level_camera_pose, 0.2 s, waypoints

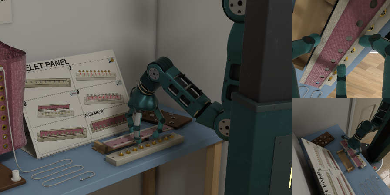R 2 590 1465, 0 100 0, 69 0 -73, 69, tips 0 -47 152, 36 21 152, -35 20 151. Base. Camera 1391, 1 30 95, 100 -3 0
R501648616500600500569500427069t500500500i500500500m500500500 B500500500

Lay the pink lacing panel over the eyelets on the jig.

R501647616500600500569500427054t500512498i497492499m504493498
